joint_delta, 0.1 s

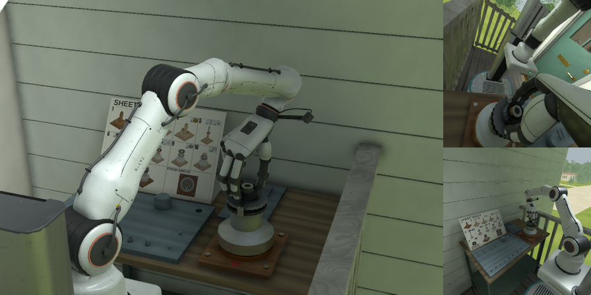R joints 24 37 70 -49 141 134, 530 -208 200, -1 0 -100, -84 54 1, 68, tips 22 22 177, 34 111 178, 9 110 178, -15 58 87, -31 56 80. Torso joints 500. Base. Camera -803 -580 952, 86 29 -42, 32 -95 1

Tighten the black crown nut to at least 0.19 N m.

R485499502459507439501t500500500i499500500m500500500r500500503l500501503 B500500500
